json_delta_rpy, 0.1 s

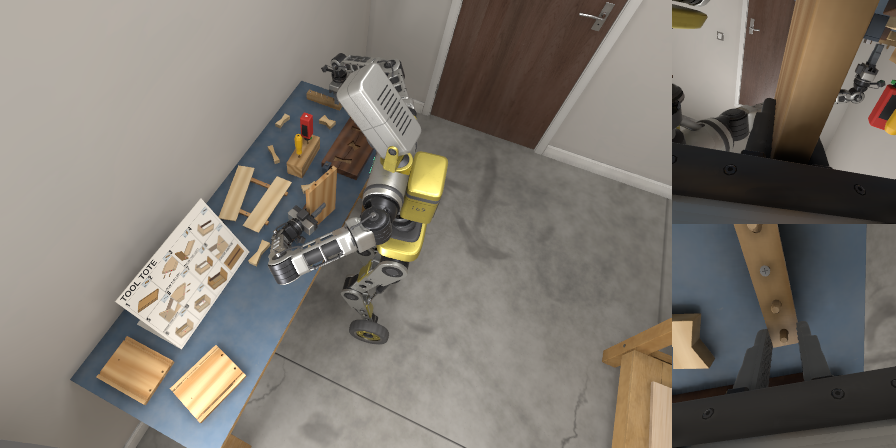R 390 -620 53, -1 0 -100, -17 -99 0, 26. L 286 23 117, -42 -91 1, 91 -42 0, 18. Base. Camera 12 904 1473, 12 -51 -85, -96 -27 3

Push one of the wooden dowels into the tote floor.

{"right": {"position": {"x": 0.4, "y": 0.4, "z": -0.5}}, "left": {"grip": 0.00}}
